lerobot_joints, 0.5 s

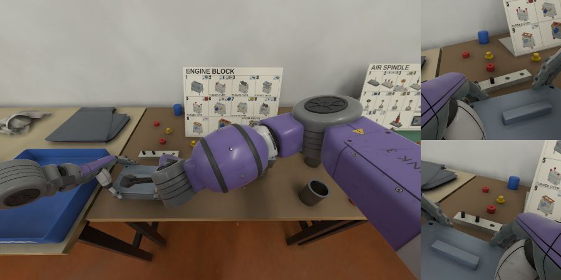R joints 113 7 -108 115 30 -74 130, 417 162 854, 0 42 -91, 100 1 1, 95, tips 14 -9 124, 21 97 126, 4 105 125, -12 105 121. L joints 87 92 -86 127 58 -25 58, 417 270 848, 0 -42 -91, -100 0 0, 96, tips 14 10 123, 21 -108 123, 4 -106 125, -13 -106 122. Torso joints 382. Base. Head 0 45. Camera 182 0 1264, 71 0 -71, 0 -100 0
{"right_j1.pos": 113.1, "right_j2.pos": 7.4, "right_j3.pos": -107.6, "right_j4.pos": 115.3, "right_j5.pos": 30.2, "right_j6.pos": -74.1, "right_j7.pos": 130.5, "right_grip.pos": 99, "right_thumb_x.pos": 14.1, "right_thumb_y.pos": -8.9, "right_thumb_z.pos": 124.0, "right_index_x.pos": 21.3, "right_index_y.pos": 96.9, "right_index_z.pos": 125.9, "right_middle_x.pos": 3.7, "right_middle_y.pos": 105.3, "right_middle_z.pos": 124.9, "right_ring_x.pos": -12.5, "right_ring_y.pos": 104.8, "right_ring_z.pos": 121.2, "left_j1.pos": 87.5, "left_j2.pos": 92.4, "left_j3.pos": -85.6, "left_j4.pos": 127.1, "left_j5.pos": 58.3, "left_j6.pos": -24.7, "left_j7.pos": 58.2, "left_grip.pos": 100, "left_thumb_x.pos": 14.0, "left_thumb_y.pos": 10.1, "left_thumb_z.pos": 123.0, "left_index_x.pos": 20.7, "left_index_y.pos": -107.6, "left_index_z.pos": 123.2, "left_middle_x.pos": 3.9, "left_middle_y.pos": -106.3, "left_middle_z.pos": 124.5, "left_ring_x.pos": -13.3, "left_ring_y.pos": -106.2, "left_ring_z.pos": 121.5, "t1.pos": 382.5, "forward.pos": 0.0, "left.pos": 0.0, "turn_left.pos": 0.0, "pan.pos": 0.0, "tilt.pos": 45.0}

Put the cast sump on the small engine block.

{"right_j1.pos": 112.4, "right_j2.pos": 7.3, "right_j3.pos": -107.9, "right_j4.pos": 114.8, "right_j5.pos": 30.0, "right_j6.pos": -74.0, "right_j7.pos": 130.6, "right_grip.pos": 84, "right_thumb_x.pos": 15.7, "right_thumb_y.pos": 4.4, "right_thumb_z.pos": 126.8, "right_index_x.pos": 20.1, "right_index_y.pos": 96.6, "right_index_z.pos": 126.0, "right_middle_x.pos": 3.7, "right_middle_y.pos": 97.3, "right_middle_z.pos": 125.9, "right_ring_x.pos": -12.4, "right_ring_y.pos": 98.2, "right_ring_z.pos": 122.7, "left_j1.pos": 86.4, "left_j2.pos": 91.2, "left_j3.pos": -86.3, "left_j4.pos": 126.2, "left_j5.pos": 55.1, "left_j6.pos": -23.8, "left_j7.pos": 60.4, "left_grip.pos": 91, "left_thumb_x.pos": 16.3, "left_thumb_y.pos": -4.5, "left_thumb_z.pos": 126.0, "left_index_x.pos": 19.4, "left_index_y.pos": -94.4, "left_index_z.pos": 127.2, "left_middle_x.pos": 4.4, "left_middle_y.pos": -101.8, "left_middle_z.pos": 124.7, "left_ring_x.pos": -12.3, "left_ring_y.pos": -101.3, "left_ring_z.pos": 122.5, "t1.pos": 382.4, "forward.pos": 0.0, "left.pos": -0.1, "turn_left.pos": 0.0, "pan.pos": 0.0, "tilt.pos": 44.9}
